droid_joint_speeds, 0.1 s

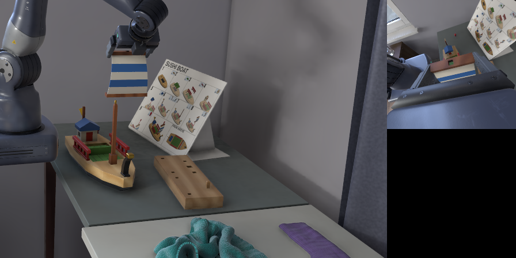R joints 43 20 94 -141 -103 -134, 355 -90 387, 5 80 -59, 100 -6 1, 99. Torso joints 577. Base. Camera -253 -1737 689, 43 86 -28, 90 -43 8

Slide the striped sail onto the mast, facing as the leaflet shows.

[-0.08, -0.14, 0.20, -0.11, -0.09, -0.10, 0.19, 0.000, 0.000, 0.000, 0.00]
